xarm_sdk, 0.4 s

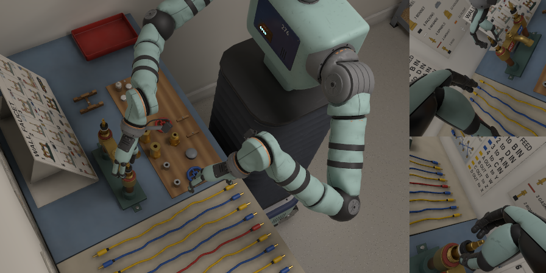R 566 86 186, 1 3 -100, 86 51 2, 35, tips 13 15 105, 20 63 105, 5 63 105. L 410 254 245, 0 0 -100, -94 34 0, 81, tips 13 10 103, 18 -89 104, 3 -90 105. Base. Camera 813 695 1458, -32 -40 -86, -86 50 9
right.set_servo_cartesian([566.3, 85.7, 186.3, 178.9, -1.1, 120.4])
right.set_gripper_position(373)
right.move_thumb(12.6, 15.2, 104.6)
right.move_index(19.8, 63.2, 105.1)
right.move_middle(5.4, 63.1, 105.2)
left.set_servo_cartesian([410.5, 254.5, 244.5, 179.9, 0.0, -109.9])
left.set_gripper_position(850)
left.move_thumb(12.7, 10.3, 103.3)
left.move_index(17.8, -89.0, 104.3)
left.move_middle(3.4, -89.5, 105.3)
base.move(0.0, 0.0, 0.0)

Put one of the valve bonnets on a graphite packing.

right.set_servo_cartesian([547.7, 64.4, 232.1, 178.9, -1.1, 119.4])
right.set_gripper_position(461)
right.move_thumb(12.6, 11.2, 104.6)
right.move_index(19.8, 67.2, 105.0)
right.move_middle(5.4, 68.0, 105.2)
left.set_servo_cartesian([410.5, 254.6, 244.5, 179.9, 0.0, -109.9])
base.move(-0.1, 0.0, 0.0)
